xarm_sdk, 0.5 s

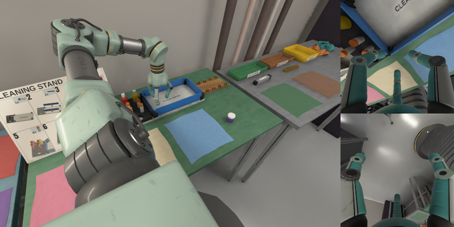R 265 -536 341, 0 0 -100, 0 100 0, 142, tips 0 -82 147, 71 41 147, -71 41 147. L 296 627 130, 0 0 -100, 100 -10 0, 58, tips 0 37 147, 32 -19 147, -32 -18 147. Base. Head 62 45. Camera 63 74 618, 33 62 -71, 88 -47 0
right.set_servo_cartesian([265.0, -536.0, 341.1, -180.0, -0.1, -180.0])
right.set_gripper_position(850)
right.move_thumb(0.0, -81.8, 146.7)
right.move_index(70.7, 40.8, 146.7)
right.move_middle(-70.7, 40.8, 146.7)
left.set_servo_cartesian([295.8, 626.8, 129.6, -180.0, 0.2, 84.3])
left.set_gripper_position(345)
left.move_thumb(0.0, 36.6, 146.9)
left.move_index(32.2, -18.7, 146.8)
left.move_middle(-31.9, -18.2, 146.6)
base.move(0.0, 0.0, 0.0)
head.move(61.9, 44.9)

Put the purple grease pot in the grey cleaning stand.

right.set_servo_cartesian([264.5, -536.1, 341.1, -180.0, -0.1, -180.0])
left.set_servo_cartesian([391.8, 563.2, 127.3, -179.8, 0.2, 76.7])
left.set_gripper_position(346)
left.move_thumb(0.0, 36.6, 147.1)
left.move_index(32.4, -18.7, 146.7)
left.move_middle(-31.9, -18.4, 146.5)
